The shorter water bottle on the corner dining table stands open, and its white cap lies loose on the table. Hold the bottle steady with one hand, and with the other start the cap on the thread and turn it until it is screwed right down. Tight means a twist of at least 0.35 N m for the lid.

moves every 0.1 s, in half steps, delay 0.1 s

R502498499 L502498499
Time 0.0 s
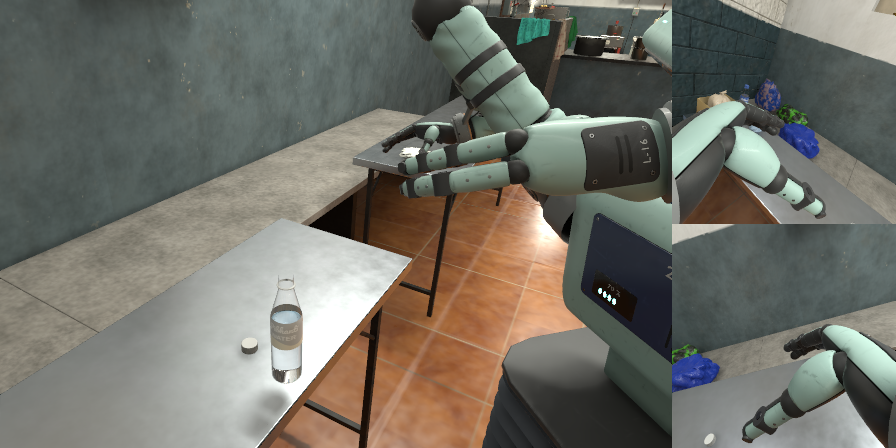C526 R533573475429549449442500581081t513490603i518589604m503590605e538506446 L521527328454543577586503550081t513510603i518411604m503411605e583542242

hold
R503496501i501500500
Rm501500500 L504496500
Ri502500500m502500500
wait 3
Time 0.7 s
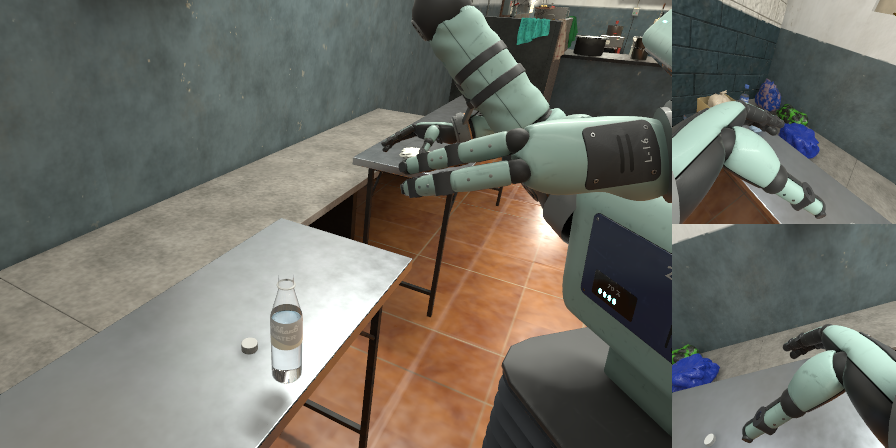C526 R533573475429549449442500581081t513490603i520589604m505590605e538506446 L521527328454543577586503550081t513510603i518411604m503411605e583541242

hold
R504496503503500501500 L500498500
R507488523513506499500 L492502502
R510476550525512497500 L483508506504502498500
R513458574538514496500 L473514508506504499500
R512442587548516495500 L467516509506504499500
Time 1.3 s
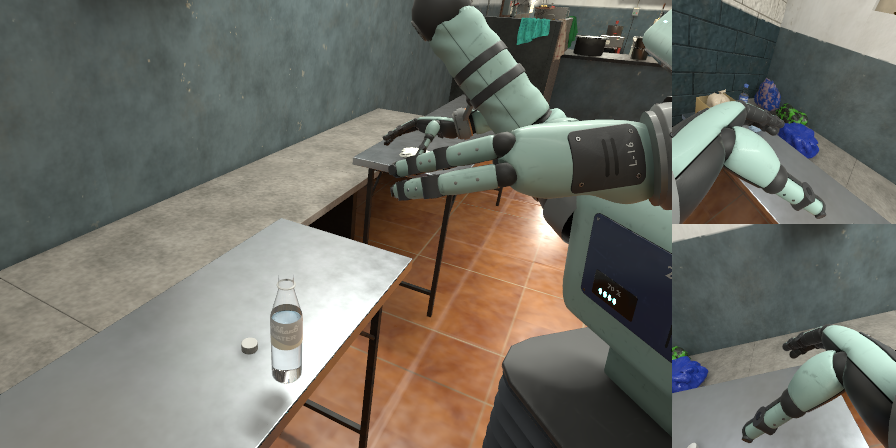C526 R534571481428555457445493583081t513490603i520589604m505590605e538506445 L519528328454543578587502550081t513510603i518411604m503411605e581543243

R510428588555516494500 L464518508505504497500
R508416583559514494500 L465520510505504497500
R502404570560512496500 L465522510504502500500
R496396557559508494500 L468524511504502500500
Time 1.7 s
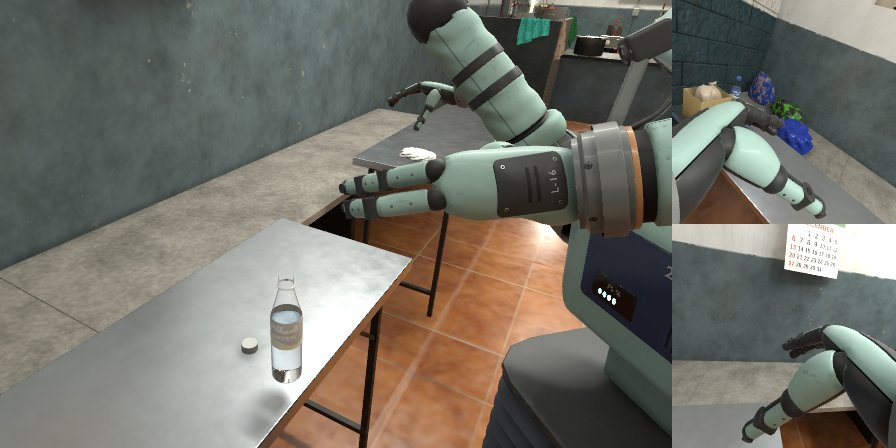C526 R536556501428569490452462579081t513490603i520589604m505590605e536506442 L510533331458540581588498547081t513510603i518411604m503411605e576549245

R487390544561502493500 L469526510504502500500
R477388531561498493500e476514472 L469526510504504500500
R466388516561496493500 L469528510504504498500
R454390502560492492500 L469528510504502498500
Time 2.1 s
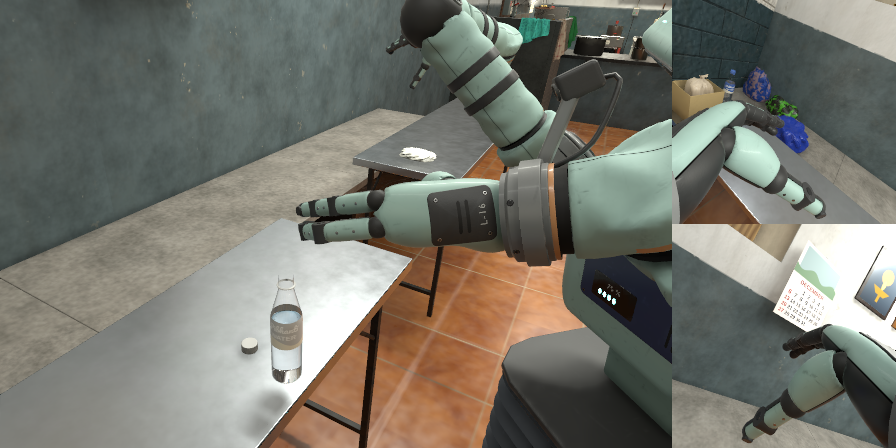C526 R533533513432570523451434556081t513490603i520589604m505590605e532508437 L503539333460538584590496544081t513510603i518411604m503411605e570555247

R443396487557488491500 L472528511
R434402473557484489500 L475528512503502501500
R427414462553480486500 L477530513503504501500
R418426452549478486500 L476532511502502499500
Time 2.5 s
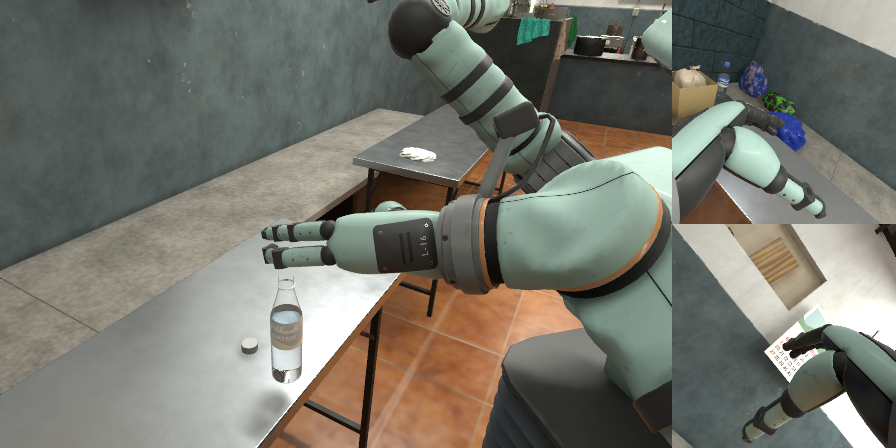C526 R520511511435560546441422519081t513490603i520589604m505590605e527511429 L496546336462536585590495542081t513510603i518411604m503411605e566562250

R414442443546476485500 L477532513502502499500
R411456438543474484500 L478532515
R407470433541472483500 L480534514502502499500
R407484429538472482500 L480534514502504499500
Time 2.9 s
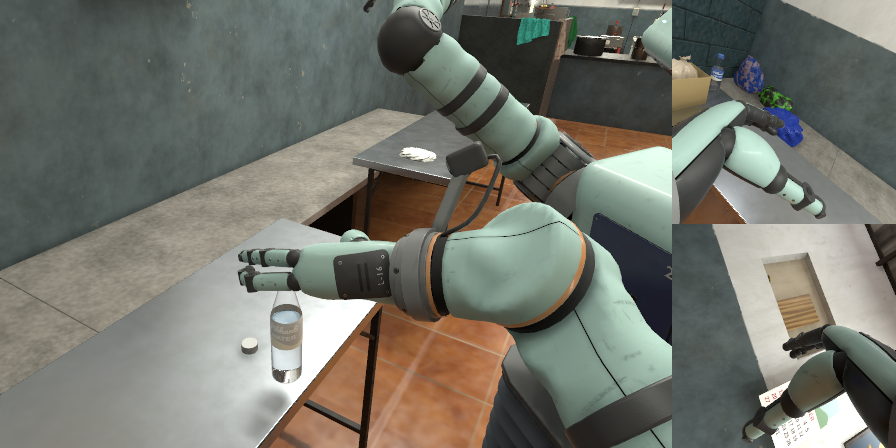C526 R501498500433551554431430481081t513490603i520589604m505590605e523516422 L490554339464535586591493541081t513510603i518411604m503411605e563568253

R409500428533472480500 L483534515
R411512427528470480500 L483534517501502502500
R415524427526470479500 L486534518501504502500
R419534427525470477500 L486534518
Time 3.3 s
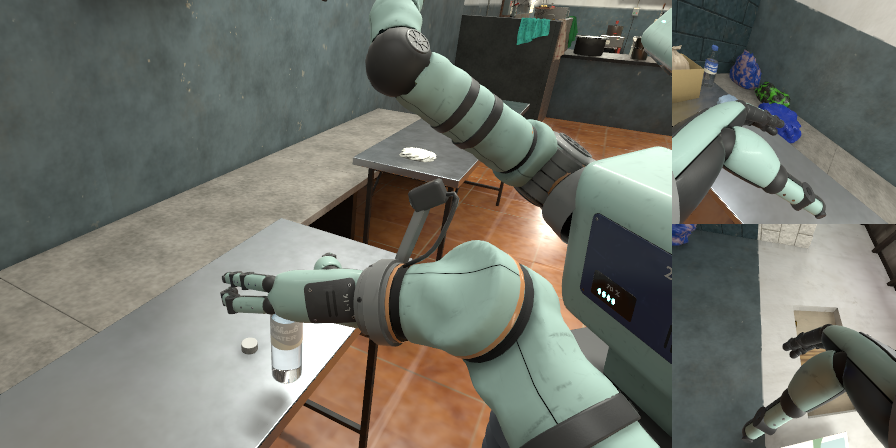C526 R479497484429548552429450450081t513490603i520589604m505590605e519522415 L485562343466535588592493538081t513510603i518411604m503411605e561574257

R423544430522470476500 L489536519498502501500
R428552432518472478500 L489536519498502501500
R433562432516472477500 L490534520500504500500
R439570436515472475500 L491536518500504500500
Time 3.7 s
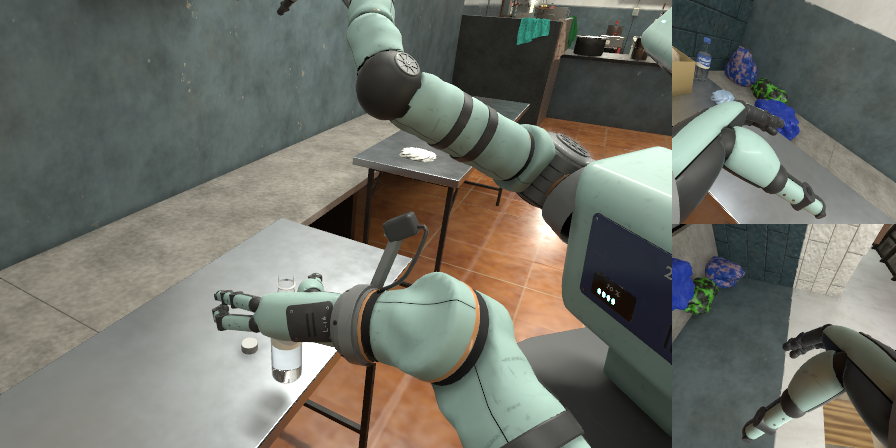C526 R459510466428554543437475426081t513490603i520589604m505590605e515531408 L481572347469535588593494536081t513510603i518411604m503411605e558582262

R444576438513472476500 L493536519498504501500
R450580440510474475500 L494536520
R457586445508476474500 L495536522500502500500
R462592447506476475500 L495536522498504501500
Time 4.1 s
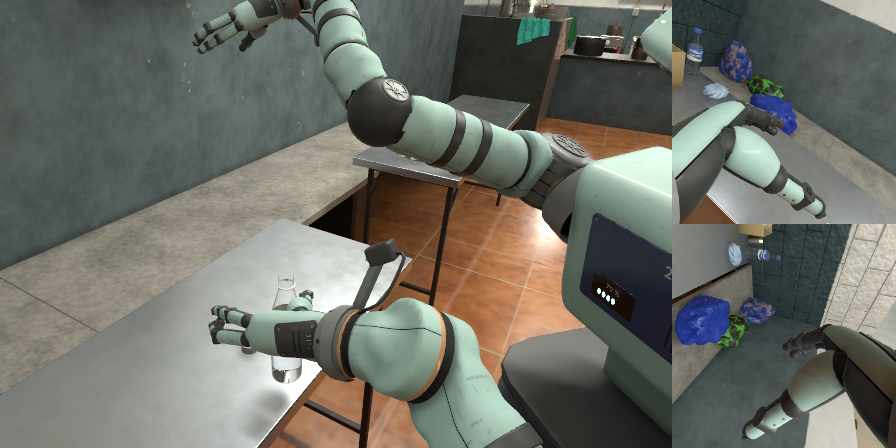C526 R448526454430562536449492414081t513490603i520589604m505590605e514537406 L479580351471536589594494533081t513510603i518411604m503411605e558586265

R469596448505476473500 L498534523499504503500
R475598452504476471500 L499534522499504503500
R481600456502478472500 L500534524498504501500
R487602458501480473500t500502501i500495501m500497500 L500534524498504501500
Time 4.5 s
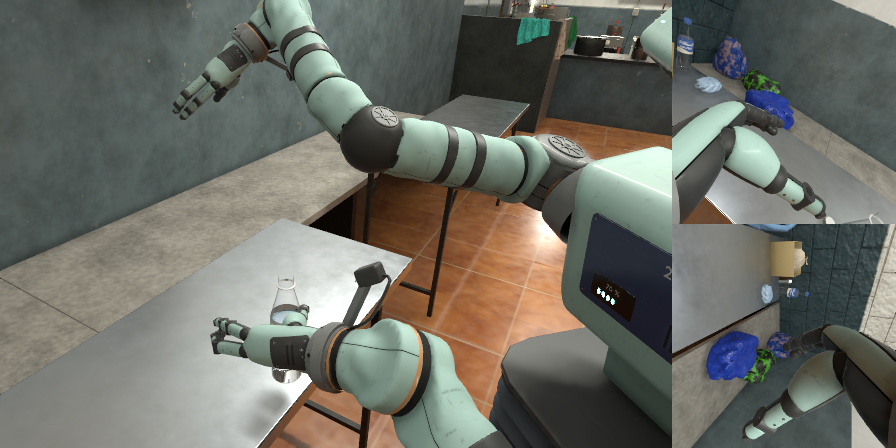C526 R440548442439575526466505406081t513490603i520589604m505590605e512546404 L478588357473536589595495530081t513510603i518411604m503411605e557592269

R493606461499480474500t500508501i500489501m500492500 L503534525498504501500
R498606463499480474500t500512501i500486501m500488500 L503534525498504501500e495512518
R504606467498482472500t500512501i500489500m500488500 L504532527498506501500
R512608468496484473500i500496500m500494500 L504532527498506501500
